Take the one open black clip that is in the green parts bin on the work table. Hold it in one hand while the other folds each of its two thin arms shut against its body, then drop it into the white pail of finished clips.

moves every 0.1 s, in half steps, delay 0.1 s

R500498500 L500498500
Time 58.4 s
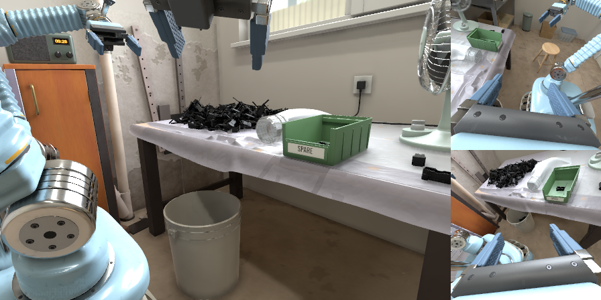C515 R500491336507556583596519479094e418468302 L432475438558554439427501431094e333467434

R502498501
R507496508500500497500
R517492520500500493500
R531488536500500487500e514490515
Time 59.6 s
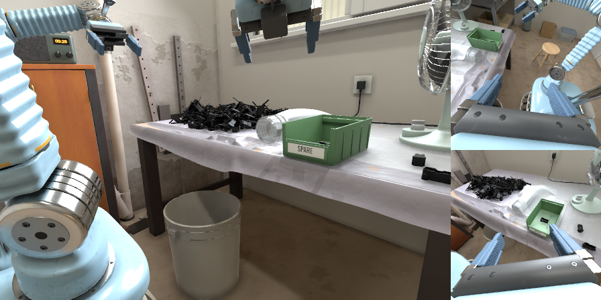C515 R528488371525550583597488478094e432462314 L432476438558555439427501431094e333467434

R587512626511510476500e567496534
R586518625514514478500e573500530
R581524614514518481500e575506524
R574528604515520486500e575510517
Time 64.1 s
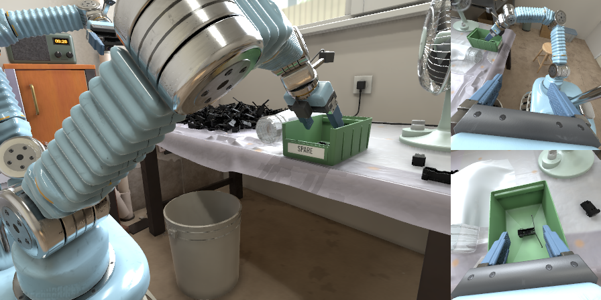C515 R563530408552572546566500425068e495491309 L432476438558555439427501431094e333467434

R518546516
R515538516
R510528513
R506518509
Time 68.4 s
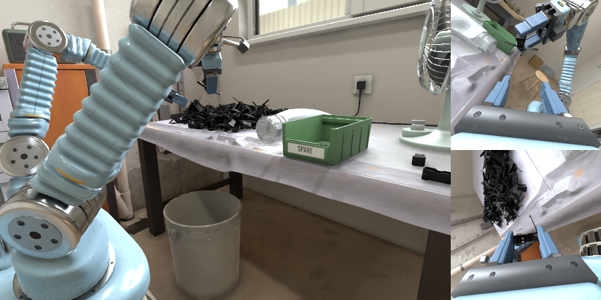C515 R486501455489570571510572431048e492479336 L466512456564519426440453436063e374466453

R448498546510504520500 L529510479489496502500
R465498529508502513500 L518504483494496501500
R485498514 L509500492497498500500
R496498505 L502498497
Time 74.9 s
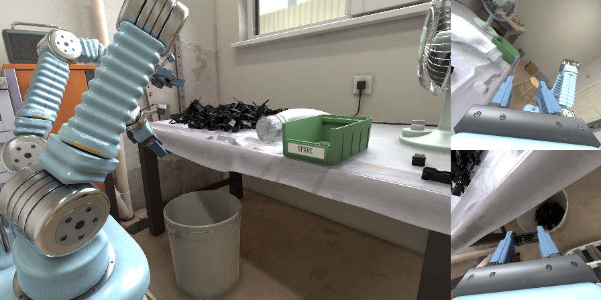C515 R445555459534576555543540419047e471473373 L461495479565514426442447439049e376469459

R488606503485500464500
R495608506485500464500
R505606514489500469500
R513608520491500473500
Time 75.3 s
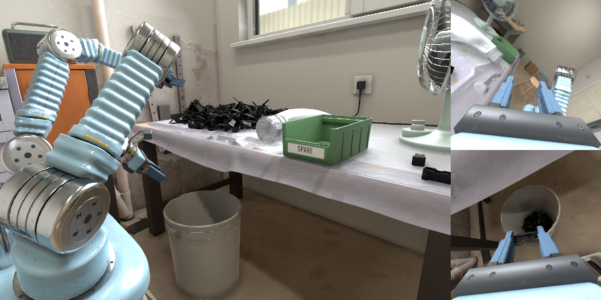C515 R442581460555569546551516415047e459489403 L461495479565514426442447439049e376469459

R522602527493500482500
R531596536497500490500
R543590545500500497500
R553580553
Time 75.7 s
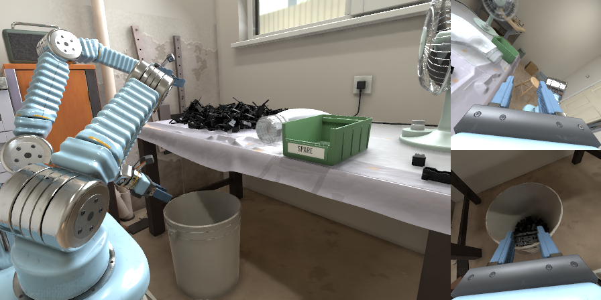C515 R447602466564564543552506415047e455505415 L461495479565514426442447439049e376469459

R562568557
R564554558
R562542557
R556528552
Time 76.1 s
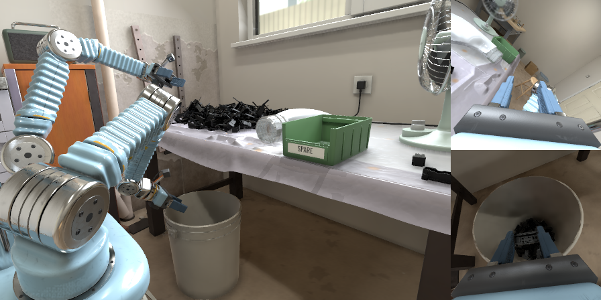C515 R458615476564564543552506415047e458515418 L461495479565514426442447439049e376469459

R550518543
R539510535
R527504523
R518500513500500500533
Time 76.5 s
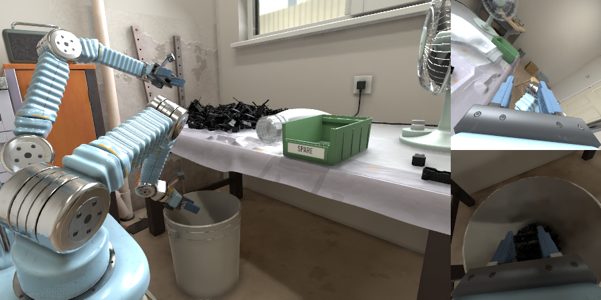C515 R467620485563564543552506415047e462521419 L461495479565514426442447439049e376469459

R508498506
hold
hold
hold
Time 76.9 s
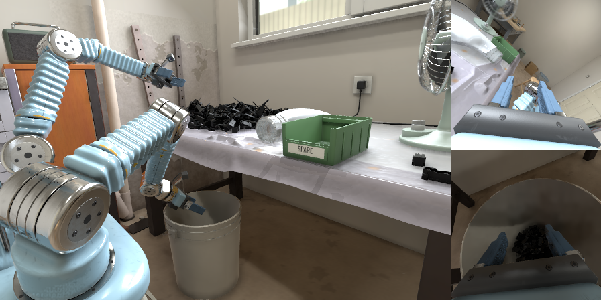C515 R470621487564564543552506415080e462522419 L461495479565514426442447439049e376469459

hold
R495494494502500501505
R487488488502500501509
R474482478
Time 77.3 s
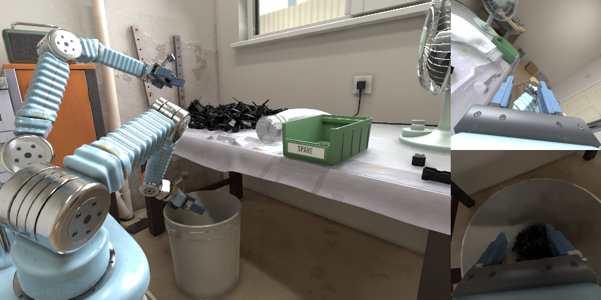C515 R469620487563564544552507415085e462522419 L461495479565514426442447439049e376469459

R463476469500500500505
R453470459
R447468455
R448470456
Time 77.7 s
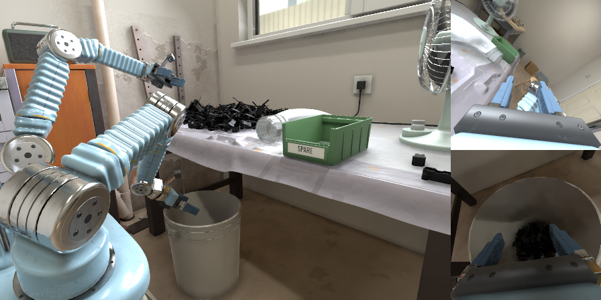C515 R462617481563564544552507415094e460517418 L461495479565514426442447439049e376469459

R455474461
R468480473
R479486481
R492492491
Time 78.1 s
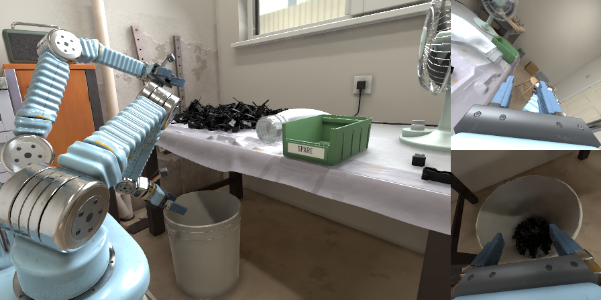C515 R453611473563564544552507415094e456512418 L461495479565514426442447439049e376469459

hold
hold
hold
hold
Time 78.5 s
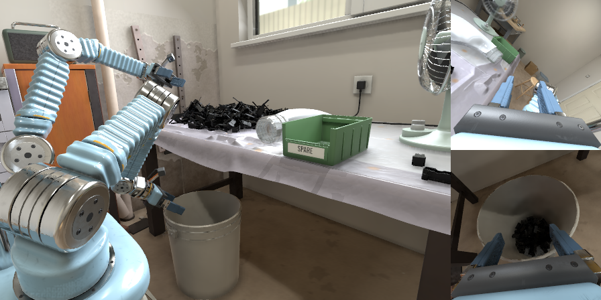C515 R452611473563564544552507415094e456511418 L461495479565514426442447439049e376469459

hold
R501498498
hold
hold
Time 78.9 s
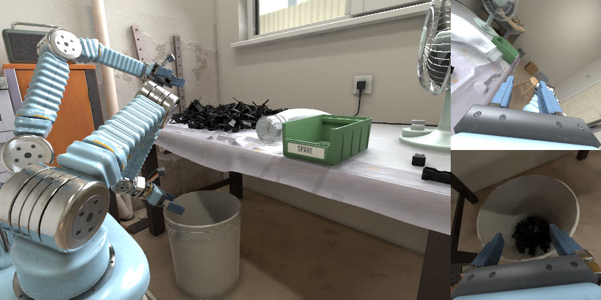C515 R452611473563564544552507415094e456511418 L461495479565514426442447439049e376469459

hold
hold
hold
hold
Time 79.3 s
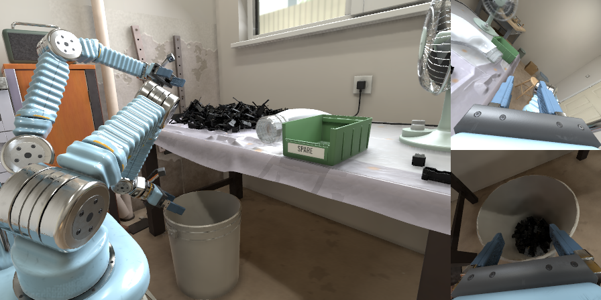C515 R452611473563564544552507415094e456511418 L461495479565514426442447439049e376469459

done
